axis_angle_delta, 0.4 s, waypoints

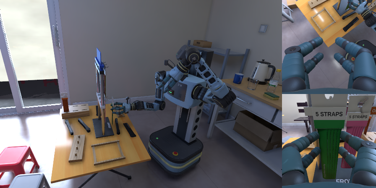R 579 -194 661, 96 -28 0, -28 -96 0, 35, tips 18 -25 130, 19 26 131, -19 26 131, -19 -25 130. L 488 224 972, 33 -44 -84, -80 -60 0, 22, tips 19 19 131, 19 -19 131, -19 -20 131, -19 19 130. Base. Camera 1108 832 1303, -56 -73 -40, -81 59 6

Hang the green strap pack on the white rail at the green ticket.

right position: 1.5 -0.7 0.0; rotation: 0.13 -0.77 0.62 0.3; gripper: 2.1; thumb: 0.0 2.3 -0.8; index: 0.0 -3.7 -1.7; middle: 0.0 -3.7 -1.7; ring: 0.0 3.5 -1.7
left position: 0.0 0.0 0.0; rotation: 0.51 -0.32 0.80 0.5; gripper: 2.3; thumb: 0.0 0.0 0.0; index: 0.0 -0.1 0.0; middle: 0.0 0.0 0.0; ring: 0.0 0.0 0.0
base: 0.0 0.0 0.0
